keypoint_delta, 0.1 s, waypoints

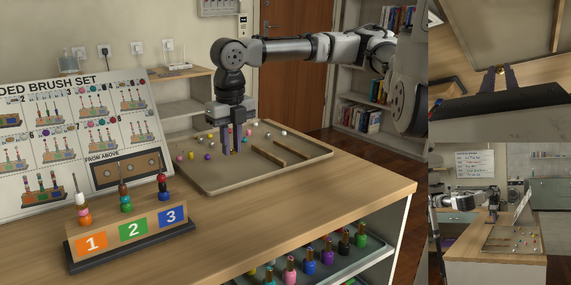R 31 331 742, 2 100 2, 87 -3 49, 21. Base. Camera 426, -1 39 92, 100 3 0

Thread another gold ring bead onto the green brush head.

R467472468504500501495500497 B500500500
